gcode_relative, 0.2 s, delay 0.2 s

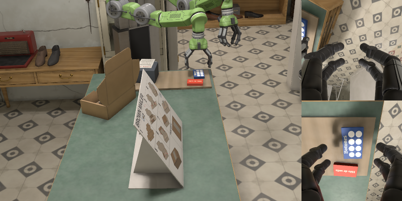R 501 85 77, 0 -1 -100, 44 90 -1, 96, tips 18 -56 147, 18 56 147, -18 56 147, -18 -55 146. L 500 284 151, 21 0 -98, 0 100 0, 30, tips 18 23 146, 18 -23 146, -18 -22 146, -18 23 146. Base. Camera 2158 -911 949, -80 35 -49, 43 90 -6

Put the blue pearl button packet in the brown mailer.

T1 G91 G1 X-0.5 Y0.2 Z-15.0 A0.0 B0.0 C0.0 S67.5
T1 M100 (thumb) 0.0 1.9 0.1
T1 M100 (index) 0.0 -6.5 0.0
T1 M100 (middle) 0.0 -6.4 0.0
T1 M100 (ring) 0.0 7.1 0.0
T2 G91 G1 X0.0 Y0.0 Z0.0 A0.0 B0.0 C0.0 S30.6
